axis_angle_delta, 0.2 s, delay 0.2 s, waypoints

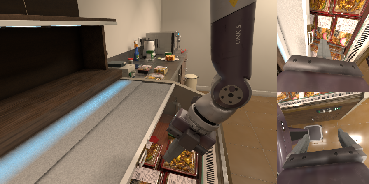R 351 11 466, -5 43 -90, 100 7 -2, 94. L 81 457 231, 2 48 -88, -6 -87 -48, 0. Camera -264 406 544, 87 33 -37, 34 -94 -3

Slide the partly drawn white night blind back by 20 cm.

right position: 0.0 -0.1 0.0
left position: -0.8 5.0 -3.0; rotation: 0.41 -0.16 0.90 1.5
